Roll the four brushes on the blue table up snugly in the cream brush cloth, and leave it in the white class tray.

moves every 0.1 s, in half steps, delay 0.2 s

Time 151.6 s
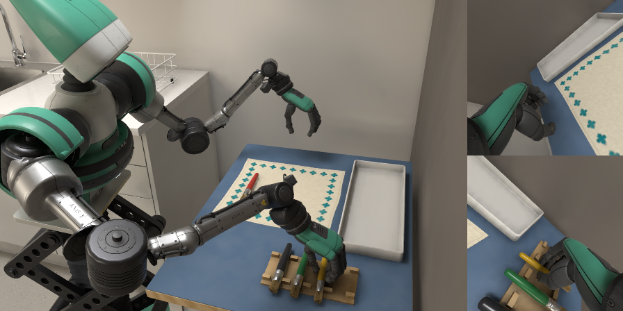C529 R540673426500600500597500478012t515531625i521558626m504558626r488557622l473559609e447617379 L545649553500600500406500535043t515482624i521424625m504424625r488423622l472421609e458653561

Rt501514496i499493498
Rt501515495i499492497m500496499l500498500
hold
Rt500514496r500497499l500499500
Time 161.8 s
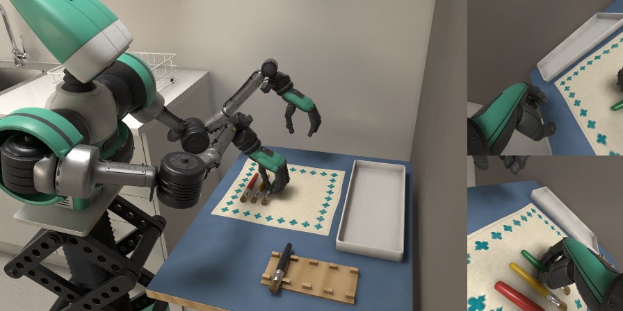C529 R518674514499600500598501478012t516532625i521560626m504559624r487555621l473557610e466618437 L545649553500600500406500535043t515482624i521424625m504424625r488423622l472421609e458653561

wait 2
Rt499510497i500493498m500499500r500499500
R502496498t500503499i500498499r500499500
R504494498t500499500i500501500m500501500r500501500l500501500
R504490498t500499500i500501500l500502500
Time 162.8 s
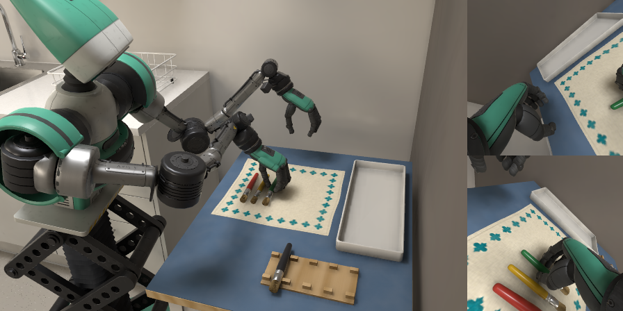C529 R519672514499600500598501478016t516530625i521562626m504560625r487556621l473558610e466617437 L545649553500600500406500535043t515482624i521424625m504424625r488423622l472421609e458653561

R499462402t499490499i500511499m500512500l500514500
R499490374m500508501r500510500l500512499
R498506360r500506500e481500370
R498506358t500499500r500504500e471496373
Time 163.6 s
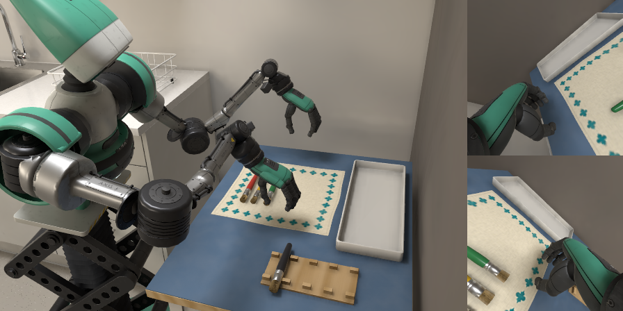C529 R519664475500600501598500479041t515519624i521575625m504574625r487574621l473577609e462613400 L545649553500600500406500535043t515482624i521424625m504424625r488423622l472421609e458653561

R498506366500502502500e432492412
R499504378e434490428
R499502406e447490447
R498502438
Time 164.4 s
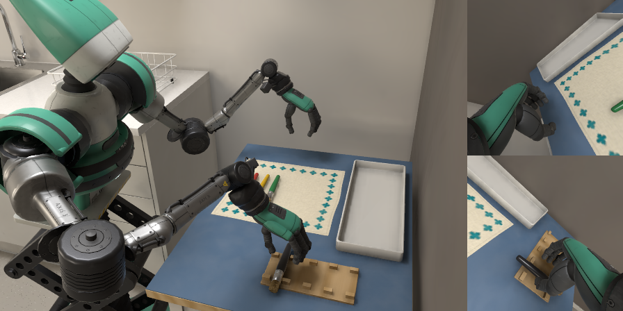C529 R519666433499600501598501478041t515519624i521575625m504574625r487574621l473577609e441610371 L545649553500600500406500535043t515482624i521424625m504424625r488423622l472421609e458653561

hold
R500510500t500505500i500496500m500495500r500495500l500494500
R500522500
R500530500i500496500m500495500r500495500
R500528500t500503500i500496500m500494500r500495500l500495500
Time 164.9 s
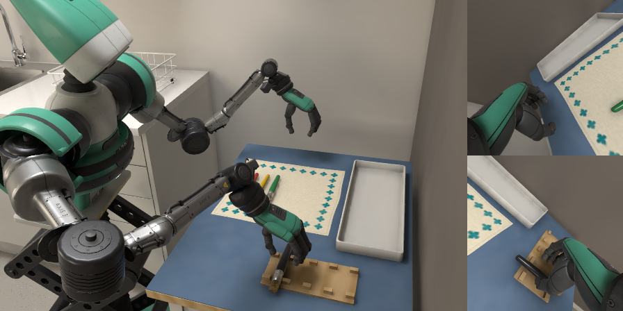C529 R519667433499600500597501478036t515521624i521573625m504572626r487572621l472574609e441610371 L545649553500600500406500535043t515482624i521424625m504424625r488423622l472421609e458653561

R500526500t500503500i500496500m500495500r500495500l500495500
R500522500t500503500i500496500m500494500r500495500l500495500
R500514500t500503500i500496500m500494500r500495500l500495500
Rt500503500i500496500m500494500r500495500l500495500
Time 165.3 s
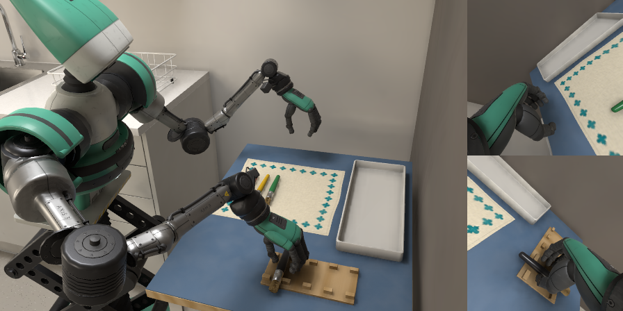C529 R519673433499600501597501478026t515525624i521568625m504565626r487566621l472567609e441613372 L545649553500600500406500535043t515482624i521424625m504424625r488423622l472421609e458653561

Rt500504500i500496500m500495500r500495500l500495500
Rt500504500i500495500m500495500r500495500l500495500
Rt500505500i500495500m500497500
Rt500501500i500495500m500499500
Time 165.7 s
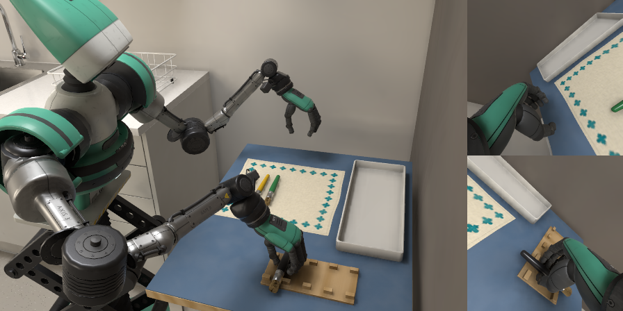C529 R519673433499600500597501478019t515527624i521563625m504559625r487560621l472561609e441613372 L545649553500600500406500535043t515482624i521424625m504424625r488423622l472421609e458653561

Rt500502500i500499500m500499500r500498500l500498500
Rt500507498i500498499m500497499r500496500l500497500
Rt501512497i500496498m500496498
R498500500t501515496i500495498
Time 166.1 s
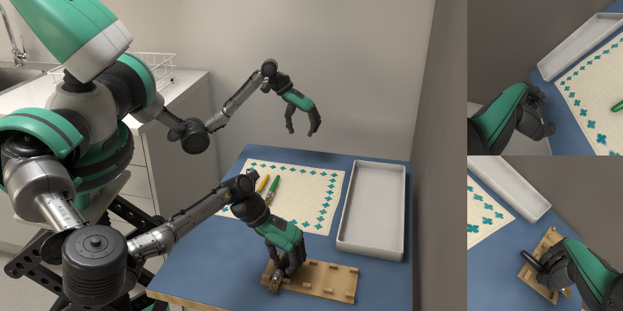C529 R519673433499600501597501478016t515528625i521560626m504558626r487557622l472558609e441613372 L545649553500600500406500535043t515482624i521424625m504424625r488423622l472421609e458653561

R498484500i500495498m500496498
R500464504i500494498m500495498r501497499l500499500
R505442526
R506434556e537476527
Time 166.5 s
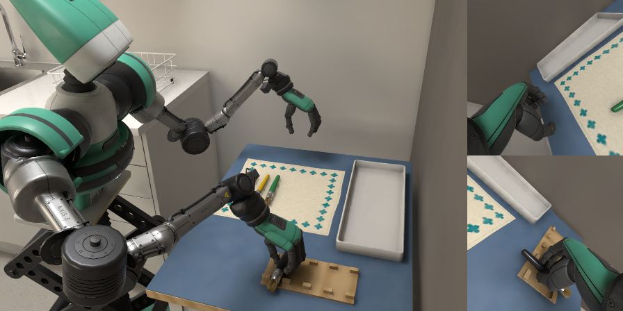C529 R519672433499600501597501478014t516530624i521560625m504558625r487555622l472556609e441613372 L545649553500600500406500535043t515482624i521424625m504424625r488423622l472421609e458653561

R509452594e561482554
R513476622e574496578
R516494638e579508598
R516494642e571506608
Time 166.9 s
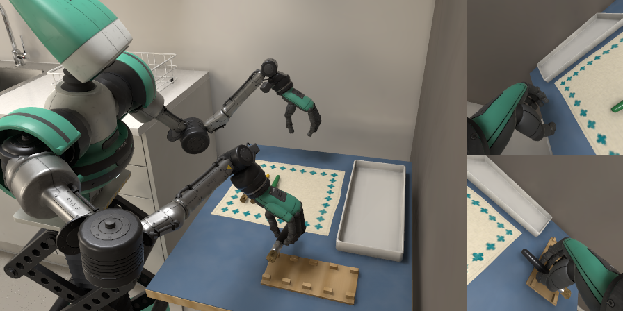C529 R520661446499600501597501478014t516530624i521560625m503557625r488554622l472555609e447609377 L545649553500600500406500535043t515482624i521424625m504424625r488423622l472421609e458653561

R514494640500498498500e563502614
R514494640e551500619
R514494638e541500625
R514494640e532498631
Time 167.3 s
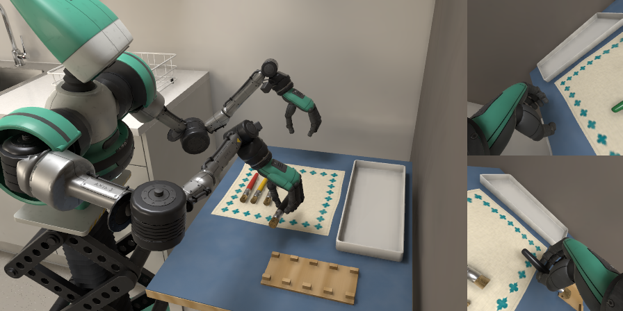C529 R523660474499600500598501478014t516530624i521560625m503557625r488554622l472555609e461610398 L545649553500600500406500535043t515482624i521424625m504424625r488423622l472421609e458653561

R514498636e520498634
R513506626t499514496e507498628
R508530588
R503554546
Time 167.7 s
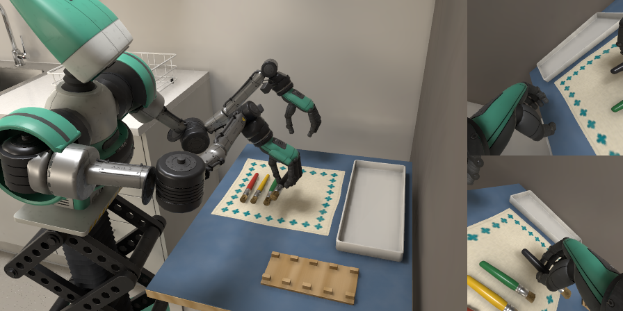C529 R526660502499600500598501478014t516530624i521560625m503557625r488554622l472555609e468610424 L545649553500600500406500535043t515482624i521424625m504424625r488423622l472421609e458653561

R502562512
R502554500
R502540498
R500526500
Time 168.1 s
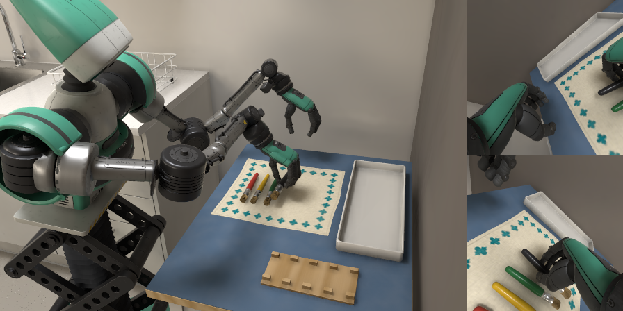C529 R526669511499600500598501478014t516530624i521560625m503557625r488554622l472555609e467613437 L545649553500600500406500535043t515482624i521424625m504424625r488423622l472421609e458653561

R500512500
hold
hold
Rt498513496
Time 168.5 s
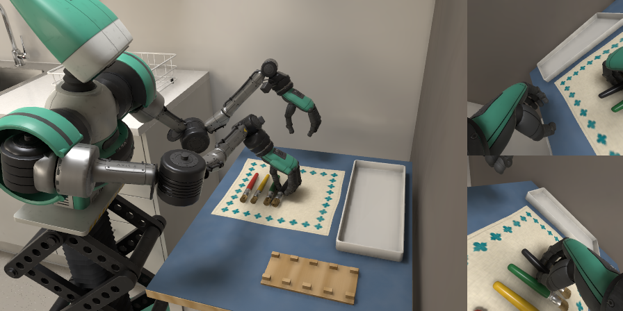C529 R526674511499600501598501479014t516530624i521560625m503557625r488554622l472555609e466616438 L545649553500600500406500535043t515482624i521424625m504424625r488423622l472421609e458653561

hold
Rt499507498i500497499m501498499r500499499
R500496498t501500500i500500501m500499500r500499500
R502494498t500499500i500501500m500501500r500501500l500501500
R504494498t500499500i500502500m499502500r500502500l500502500
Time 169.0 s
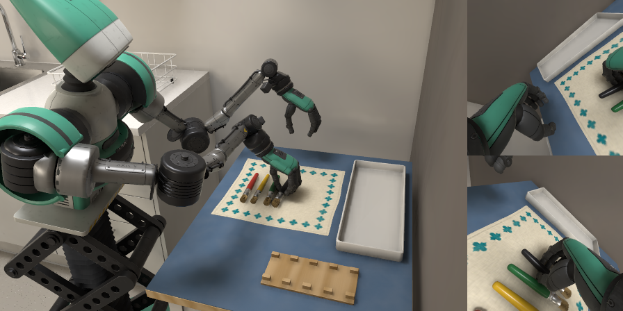C529 R526674511499600501598501479015t516529624i521560625m504557625r488554622l472555609e466616437 L545649553500600500406500535043t515482624i521424625m504424625r488423622l472421609e458653561

R504486500t500498500i500502500m500503500r500503500l500503500
R502470500t500498500i500503500m500503500r500503500l500504500
R488452496t499493500i500508500m500512500r500511500l500512500e508476488 L490502498
R468440487498504500500t499489500i500514500m500515500r500515500l500519500e509472472 L476506497
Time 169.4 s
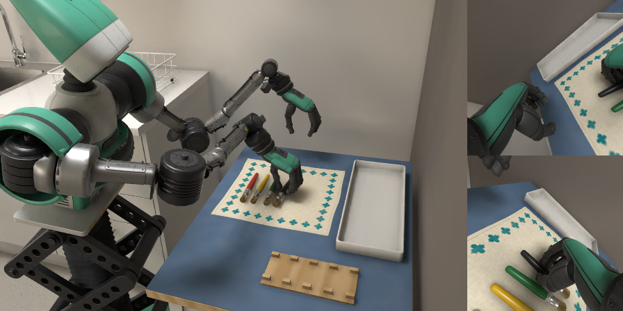C529 R527672511499600501598501479019t516527625i521562625m503560626r488556622l472557609e466616437 L545649553500600500406500535043t515482624i521424625m504424625r488423622l472421609e458653561

R437448476498506500500t499492500i500511500e507482454 L454514493
R407474464500510500500i500507500m501507500r500510500l501511500e502500442 L432524488
R385496457500510502500r500507500e496512436 L416528486
R377506453500512502500e494520442 L410530484
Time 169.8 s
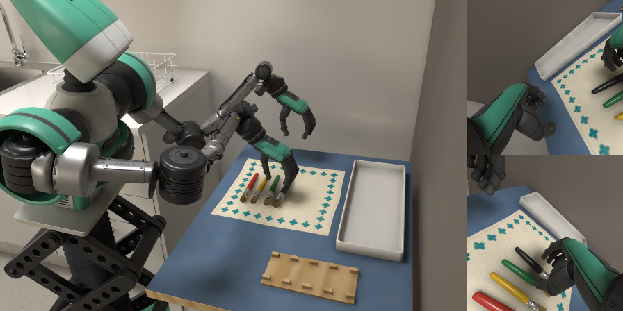C529 R519662507500600500597500476042t515518625i521575625m503574626r488571622l472576609e468612432 L539651552500600500406500535043t515482624i521424625m504424625r488423622l472421609e454655561

R381508453498512502500e491522452 L408530486
R389514457498512502500e495508462 L410532486e415534482
R413524466498508502500e497496474 L416534486
R447542479e498504486 L426540488
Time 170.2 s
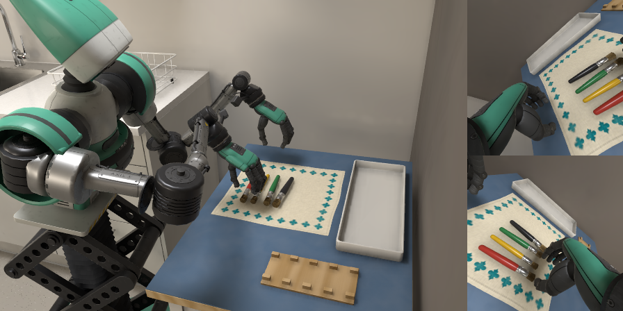C529 R496663498500600500595500468044t515517625i521576625m504576626r488577622l473579609e467615420 L521657549501600500406501535043t515482624i521424625m504424625r488423622l472421609e439664559

R478550493500502502500e496516496 L446546491e422512492
R494544498 L472552497e434502512
R500532500 L492550498e453496519
R502524500 L500540500
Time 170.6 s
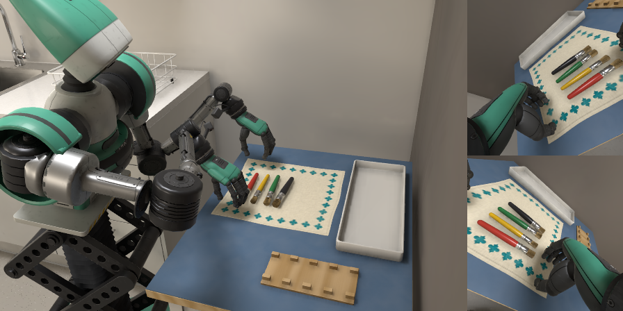C529 R486671494500600500594500465044t515517625i521576625m504576626r488577622l473579609e466616417 L508666547500600501406500535043t515482624i521424625m504424625r488423622l472421609e422668556

R500516500 L500528500
L498522500498500500500
L500514500
L500510500
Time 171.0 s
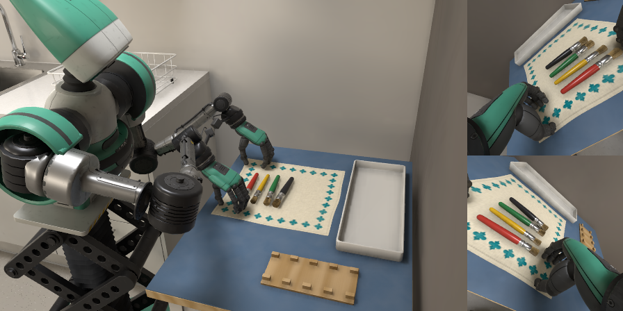C529 R487674494500600501594500465044t515517624i521576625m504576625r488577622l473579609e465618417 L507673547500600500406500535043t515482624i521424625m504424625r488423622l472421609e414668558

hold
Rm499501500
Lt500501501
hold
Rt500503500i500497500m500498500r500497500l500498500 Lt500498500i500502500m500502500r500503500l500502500
R502506498t500505500i500495500m500495500r500495500l500496500 L502510500t500495500i500505500m500504500r500505500l500505500
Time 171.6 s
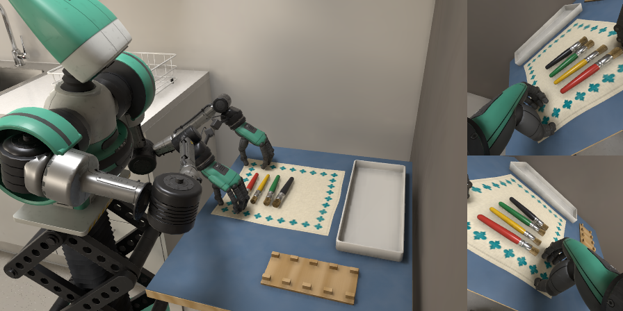C529 R487674494500600501594501465044t515518624i521576625m504576625r488577622l473579609e465618417 L507673547501600500406501535043t515482624i521424625m504424625r488423622l472421609e414668557

R506504498r500495500l500496500 L506508498m500504500r500505500
R508504498t500505500i500495500m500495500r500495500l500496500 L508508498m500504500r500505500l500505500
R508504498t500505500i500495500m500495500r500495500l500496500 L508508498t501495500i500504500m500504500r500505500l500505500
R508504498i500495500r500495500l500496500 L506508498i500504500m500504500r500505500l500505500
R508506498t500505500i500495500m500495500r500495500l500495500 L506508498t501495500i500504500m500504500r500505500l500505500
